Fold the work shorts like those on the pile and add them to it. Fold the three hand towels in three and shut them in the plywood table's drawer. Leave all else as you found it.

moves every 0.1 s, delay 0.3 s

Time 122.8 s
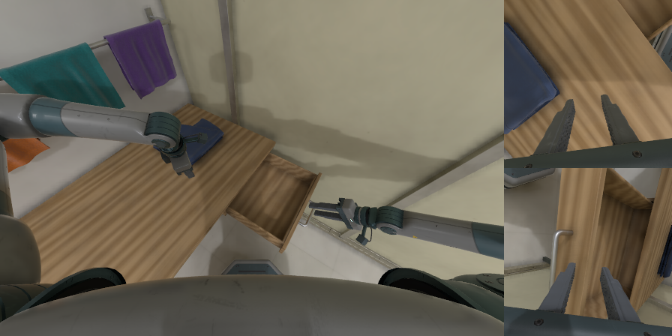C554 R565673322438567540444426536043e662578254 L438633345488597523542526413045e365547314 E500554

R473460518501500502500
R472460518
R473459518501499502500
R475462517
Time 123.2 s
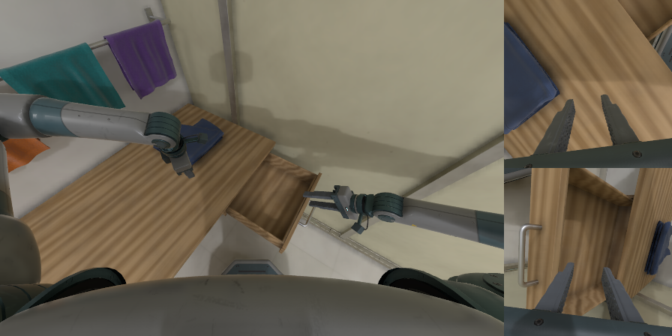C554 R556659328437566541444425536048e661576257 L438634345488597523542526413045e365547314 E500554

R482473511
R490486505501500501503
hold
hold
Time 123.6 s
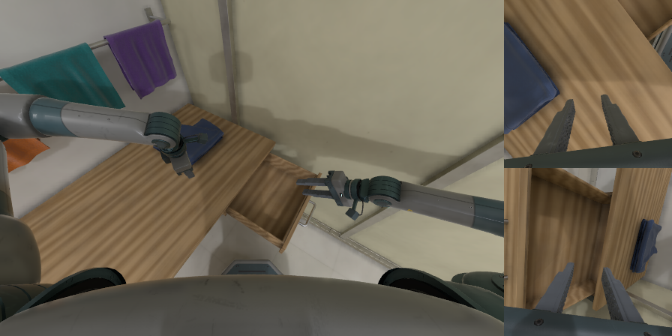C554 R548646334436565541445424535048e660577263 L438634345488597523542526413045e365547314 E500554

hold
hold
hold
hold
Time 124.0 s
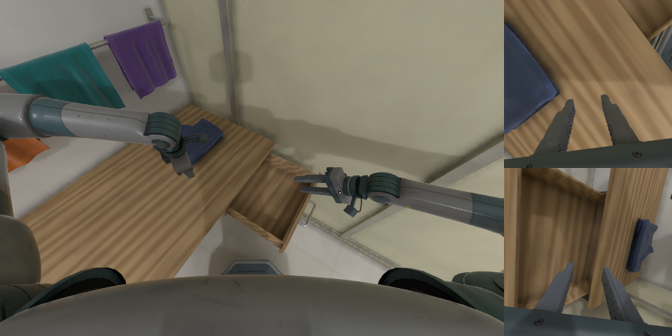C554 R546644335435564541446423534048e659578264 L438634345488597523542526413045e365547314 E500554

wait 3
R499499499
hold
hold
B500500502
B500501509
B501503518
B501504528
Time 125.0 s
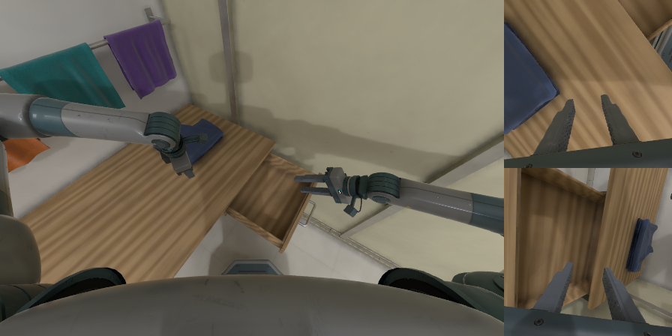C554 R546644335435564541446423535051e659578264 L438634345488597523542526413045e365547314 E500554

B501505538
B501506547
B502508555
B502509562
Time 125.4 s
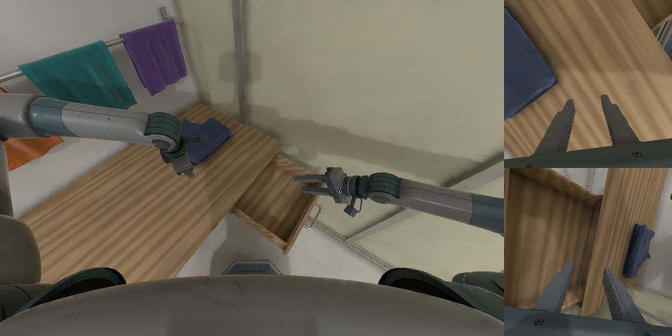C554 R546644335435564541446423534051e660578262 L438634345488597523542526413045e366547316 E500554

B501509568
B501510573
B502511577
B502511580
